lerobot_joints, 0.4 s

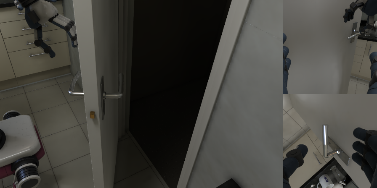R joints 148 22 30 140 -95 -60 124, 406 -255 1113, 36 -38 -85, 79 -36 50, 73, tips 0 -46 145, 23 44 147, 0 45 147, -23 44 147. L joints 130 20 2 138 -78 74 73, 406 64 1152, 39 -92 -7, -92 -38 -9, 126, tips 0 76 145, 23 -74 147, 0 -74 147, -23 -74 147. Torso joints 311. Camera 247 -974 1517, 42 64 -64, 86 -50 6
{"right_j1.pos": 147.9, "right_j2.pos": 22.4, "right_j3.pos": 30.3, "right_j4.pos": 140.5, "right_j5.pos": -94.9, "right_j6.pos": -59.6, "right_j7.pos": 124.1, "right_grip.pos": 58, "right_thumb_x.pos": 0.0, "right_thumb_y.pos": -45.8, "right_thumb_z.pos": 145.3, "right_index_x.pos": 23.0, "right_index_y.pos": 44.3, "right_index_z.pos": 146.6, "right_middle_x.pos": 0.0, "right_middle_y.pos": 44.6, "right_middle_z.pos": 146.9, "right_ring_x.pos": -23.0, "right_ring_y.pos": 44.5, "right_ring_z.pos": 146.9, "left_j1.pos": 129.6, "left_j2.pos": 19.6, "left_j3.pos": 1.6, "left_j4.pos": 137.6, "left_j5.pos": -78.3, "left_j6.pos": 74.3, "left_j7.pos": 72.7, "left_grip.pos": 100, "left_thumb_x.pos": 0.0, "left_thumb_y.pos": 75.8, "left_thumb_z.pos": 144.9, "left_index_x.pos": 23.0, "left_index_y.pos": -74.1, "left_index_z.pos": 146.5, "left_middle_x.pos": 0.0, "left_middle_y.pos": -74.1, "left_middle_z.pos": 146.5, "left_ring_x.pos": -23.0, "left_ring_y.pos": -74.1, "left_ring_z.pos": 146.5, "t1.pos": 310.8}

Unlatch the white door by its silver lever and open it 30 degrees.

{"right_j1.pos": 150.2, "right_j2.pos": 20.1, "right_j3.pos": 35.9, "right_j4.pos": 138.7, "right_j5.pos": -86.5, "right_j6.pos": -61.3, "right_j7.pos": 121.4, "right_grip.pos": 59, "right_thumb_x.pos": 0.0, "right_thumb_y.pos": -46.6, "right_thumb_z.pos": 145.2, "right_index_x.pos": 23.0, "right_index_y.pos": 44.9, "right_index_z.pos": 146.5, "right_middle_x.pos": 0.0, "right_middle_y.pos": 45.1, "right_middle_z.pos": 146.9, "right_ring_x.pos": -23.0, "right_ring_y.pos": 45.0, "right_ring_z.pos": 146.9, "left_j1.pos": 129.6, "left_j2.pos": 19.6, "left_j3.pos": 1.6, "left_j4.pos": 137.6, "left_j5.pos": -78.2, "left_j6.pos": 74.3, "left_j7.pos": 72.7, "left_grip.pos": 100, "left_thumb_x.pos": 0.0, "left_thumb_y.pos": 75.8, "left_thumb_z.pos": 144.9, "left_index_x.pos": 23.0, "left_index_y.pos": -74.1, "left_index_z.pos": 146.5, "left_middle_x.pos": 0.0, "left_middle_y.pos": -74.1, "left_middle_z.pos": 146.5, "left_ring_x.pos": -23.0, "left_ring_y.pos": -74.1, "left_ring_z.pos": 146.5, "t1.pos": 310.7}
